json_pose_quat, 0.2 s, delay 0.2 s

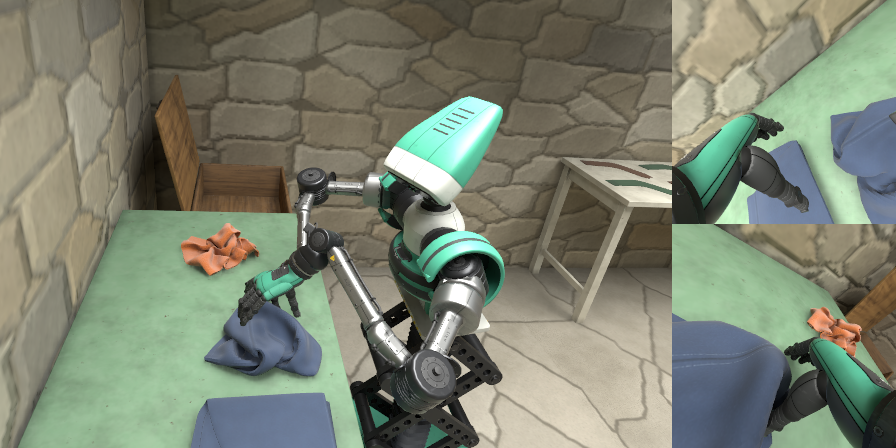R 472 -106 829, 5 -5 -100, 76 -65 7, 96, tips 15 -12 123, 21 106 124, 4 106 125, -13 107 122, -28 104 102. L 476 191 1037, 0 0 -100, -100 0 0, 96, tips 15 12 123, 21 -106 124, 4 -106 125, -13 -107 122, -28 -104 102. Base. Camera 566 1079 1750, -21 -86 -47, -98 18 11
{"right": {"position": [0.472, -0.106, 0.829], "rotation": [0.031, 0.909, 0.416, 0.012], "gripper": 0.096, "thumb": [0.015, -0.012, 0.123], "index": [0.021, 0.106, 0.124], "middle": [0.004, 0.106, 0.125], "ring": [-0.013, 0.107, 0.122], "little": [-0.028, 0.104, 0.102]}, "left": {"position": [0.476, 0.191, 1.037], "rotation": [0.000, 0.707, -0.707, 0.000], "gripper": 0.096, "thumb": [0.015, 0.012, 0.123], "index": [0.021, -0.106, 0.124], "middle": [0.004, -0.106, 0.125], "ring": [-0.013, -0.107, 0.122], "little": [-0.028, -0.104, 0.102]}, "base": [0.000, 0.000, 0.000]}

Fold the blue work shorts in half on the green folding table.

{"right": {"position": [0.471, -0.107, 0.825], "rotation": [0.031, 0.909, 0.416, 0.013]}}
